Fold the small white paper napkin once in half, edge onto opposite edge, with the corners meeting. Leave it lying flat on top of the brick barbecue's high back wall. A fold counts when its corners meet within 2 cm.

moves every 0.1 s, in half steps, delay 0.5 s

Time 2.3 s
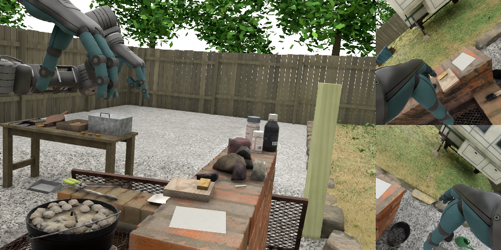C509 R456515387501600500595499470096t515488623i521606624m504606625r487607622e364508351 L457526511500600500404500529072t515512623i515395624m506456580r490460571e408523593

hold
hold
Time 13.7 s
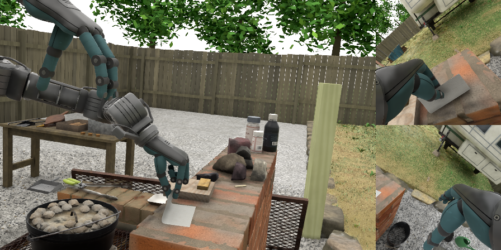C509 R456515387501600500595499470096t515488623i521606624m504606625r487607622e364508351 L496580461509600499401509514000t514461625i517448626m506456570r490460562e429543550

L518524498504500522500
L510518500502500514500
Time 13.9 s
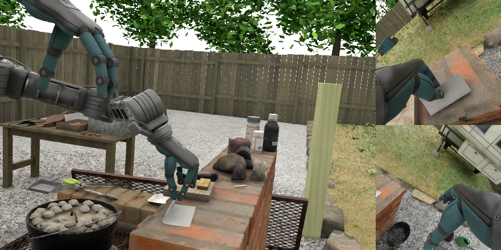C509 R456515387501600500595499470096t515488623i521606624m504606625r487607622e364508351 L499580461494600501401494514000t514461625i517448626m506456570r490460562e431541544

L506512500
hold
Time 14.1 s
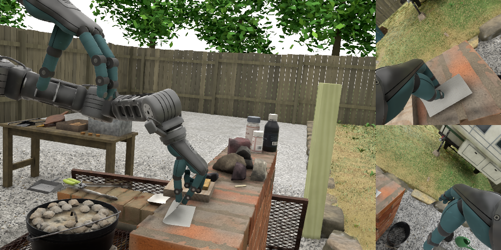C509 R456515387501600500595499470096t515488623i521606624m504606625r487607622e364508351 L503583460478597503403477513000t514461625i517447626m506456570r490460562e432538532

hold
hold
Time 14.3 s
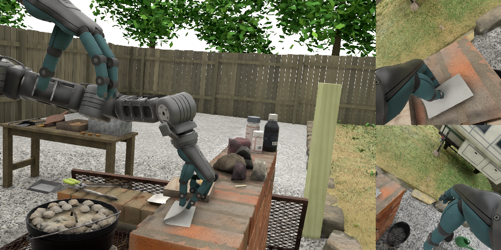C509 R456515387501600500595499470096t515488623i521606624m504606625r487607622e364508351 L504585460469595504406468513000t514461625i517447626m506456570r490460562e432537525

L502502502t501495498
L504502500500498496500t501498499i500501500m500500502r500500502
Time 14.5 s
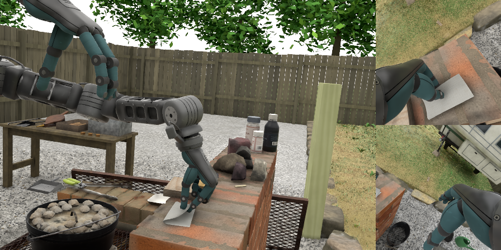C509 R456515387501600500595499470096t515488623i521606624m504606625r487607622e364508351 L505586460466594504407466513000t514461625i517447626m506456570r490460562e431537523

L506502500500498490500t501504499i499494500m500500503r500500503
L504500500498500488500t501503499i499495499m500500503r500500503
L504500500498500486500t500509500i498487500m500500502
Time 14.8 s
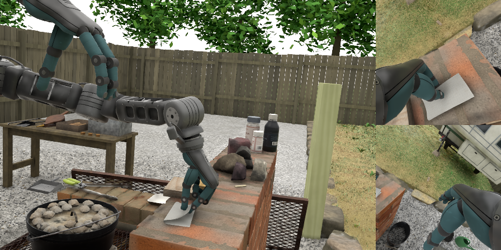C509 R456515387501600500595499470096t515488623i521606624m504606625r487607622e364508351 L505586459466594504407466513000t514461625i517447626m506456570r490460562e431537523

L506500500498500486500t500503500i500496499
L504498498498500484500t500508500i499491500
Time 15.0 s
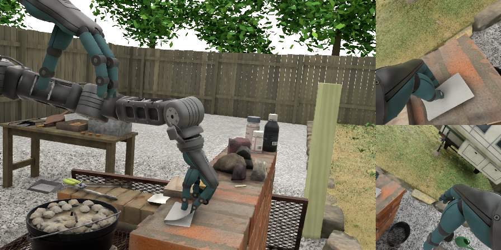C509 R456515387501600500595499470096t515488623i521606624m504606625r487607622e364508351 L505587460467594504407466513000t514461625i517448626m506456571r490460562e431537523

L504496500498500484500t500504500i500496500
L502490500498500488500t500507500i499492500
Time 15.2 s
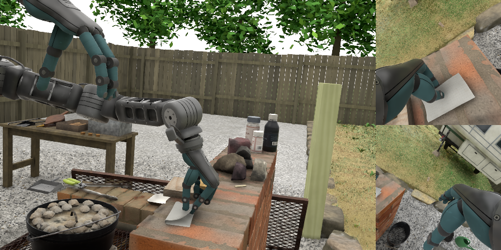C509 R456515387501600500595499470096t515488623i521606624m504606625r487607622e364508351 L506587459472596504405471513000t515463624i516445627m506457573r490460565e432538525

L500484502498502494500t500504500i500496500e504488516
L498474500498504496500t500507500i500494500e504486514
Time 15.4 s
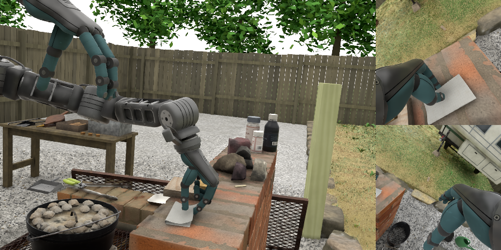C509 R456515387501600500595499470096t515488623i521606624m504606625r487607622e364508351 L506587459475597503404475513004t515467624i515439626m506457574r490460566e432538526

L498464502500504496500t500504500
L494452506500506496500t500506500i500494500
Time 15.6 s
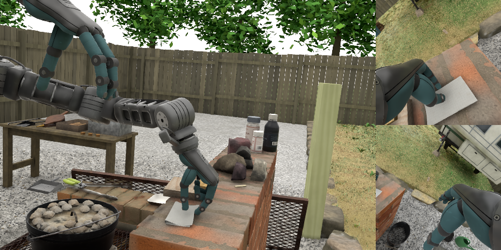C509 R456515387501600500595499470096t515488623i521606624m504606625r487607622e364508351 L507586459481598503403481513008t515470624i515437626m506456574r490460566e432539529

L490440510498508494500
L484432518498508492500t500506500i500494500
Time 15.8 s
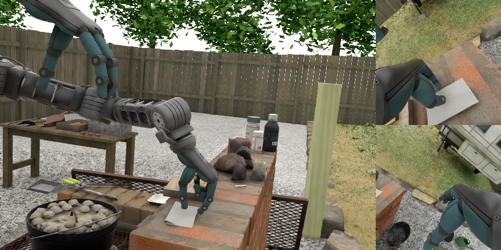C509 R456515387501600500595499470096t515488623i521606624m504606625r487607622e364508351 L507585459485599502402485513014t515473624i515433626m506456574r490460566e432540531

L476426526498510492500
L468424536498512492500t500506500i499494500
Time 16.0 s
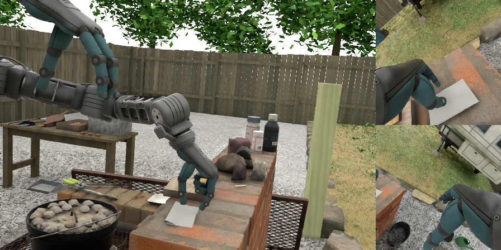C509 R456515387501600500595499470096t515488623i521606624m504606625r487607622e364508351 L507582460486599502402486515019t515476624i515430626m506456574r490460566e432538533

L460428544498512490500e492480572
L460442544498510492500t500506500i500495500e490480568
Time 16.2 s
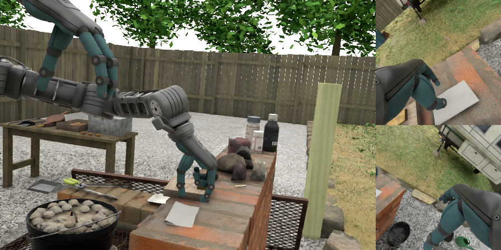C509 R456515387501600500595499470096t515488623i521606624m504606625r487607622e364508351 L506575460489599502402489518024t515480624i515426626m506456574r490460566e432536536

L464456540498508494500t500505500i500496500
L472472530498506496500t500506500i500495500
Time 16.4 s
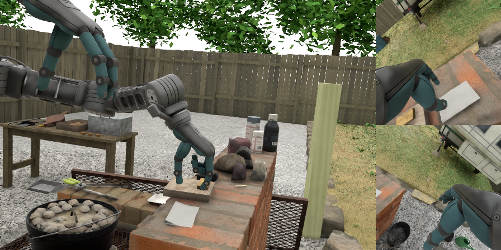C509 R456515387501600500595499470096t515488623i521606624m504606625r487607622e364508351 L505570462492600502402491520028t515482624i515423626m506456574r490460566e432535538

L480482520500504498500
L490494510
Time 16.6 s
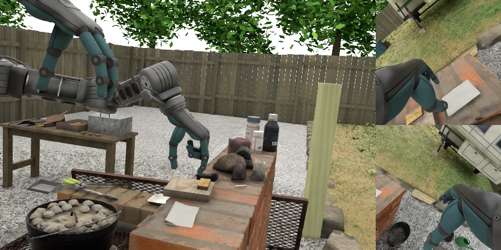C509 R456515387501600500595499470096t515488623i521606624m504606625r487607622e364508351 L500560467496600501403496526034t515486624i515419626m506456574r490460566e431532549

L498498502500500500500
L500500500
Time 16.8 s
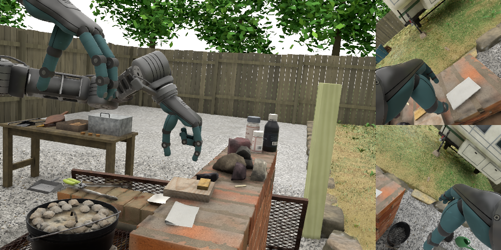C509 R456515387501600500595499470096t515488623i521606624m504606625r487607622e364509351 L496555472499600500404499529038t515490624i515416626m506456574r490460566e430531555

L500500500
hold
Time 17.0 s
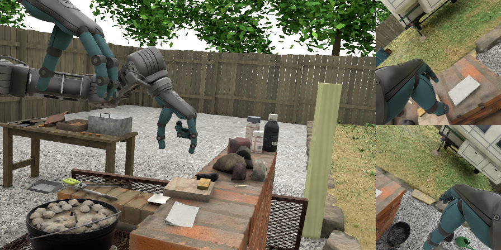C509 R456515387501600500595499470096t515488623i521606624m504606625r487607622e364508351 L494553474500600500405500530043t515493624i515414626m506456574r490460566e429531559

hold
hold
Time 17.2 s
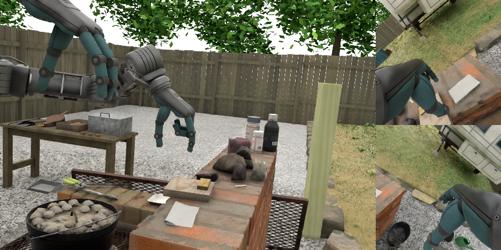C509 R456515387501600500595499470096t515488623i521606624m504606625r487607622e364508351 L494553474500600500405500530044t515493624i515413626m506456574r490460566e429530559

hold
hold
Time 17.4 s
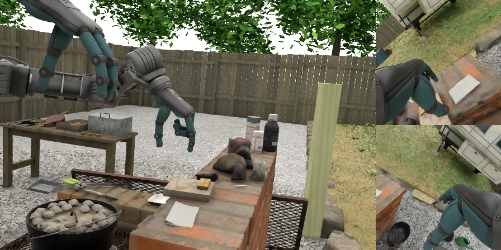C509 R456515387501600500595499470096t515488623i521606624m504606625r487607622e364508351 L494553474500600500405500530044t515493624i515413626m506456574r490460566e429531559

hold
hold
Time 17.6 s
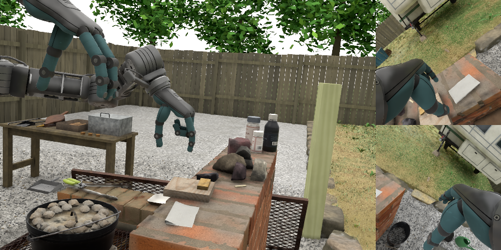C509 R456515387501600500595499470096t515488623i521606624m504606625r487607622e364508351 L494553474500600500405500530044t515493624i515413626m506456574r490460566e429531559

hold
hold
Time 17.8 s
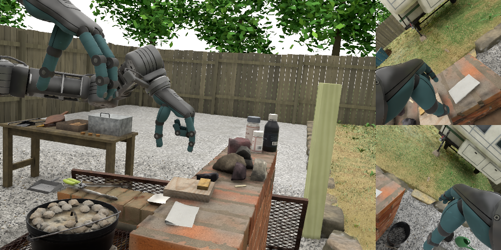C509 R456515387501600500595499470096t515488623i521606624m504606625r487607622e364508351 L494553474500600500405500530044t515493624i515413626m506456574r490460566e429531559

done
